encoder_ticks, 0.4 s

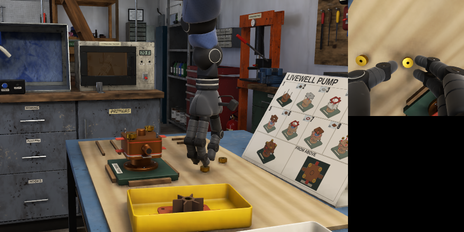R joints 120 14 -135 107 -48 17 -29, 729 -43 54, 1 0 -100, -89 -46 0, 31, tips 0 -28 177, 15 26 178, -15 26 178. Torso joints 656. Base. Camera 152 -927 331, 47 87 -16, 88 -47 1
3410,2212,516,3270,1502,2242,1717,31,0,-28,177,15,26,178,-15,26,178,656,0,0,2048

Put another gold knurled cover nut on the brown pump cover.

3360,2234,559,3263,1453,2205,1699,31,0,-28,177,15,26,178,-15,26,178,657,0,0,2048
